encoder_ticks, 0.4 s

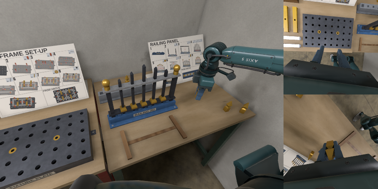R joints 100 74 -110 96 -89 79 146, 437 -434 158, 1 0 -100, -83 56 -1, 20. L joints 138 71 -117 130 -81 82 47, 386 268 332, 34 -6 -94, -17 -99 0, 43. Torso joints 415. Base. Head -21 42. Camera 107 -30 570, 69 -26 -67, -35 -94 0
3186,2888,794,3140,1039,2947,3704,20,3620,2860,717,3527,1121,2978,2580,43,415,0,0,2048,1812,2526

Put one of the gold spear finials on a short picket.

3264,2771,828,3090,1104,3045,3764,0,3622,2860,719,3525,1124,2980,2579,43,413,0,0,2048,1813,2526
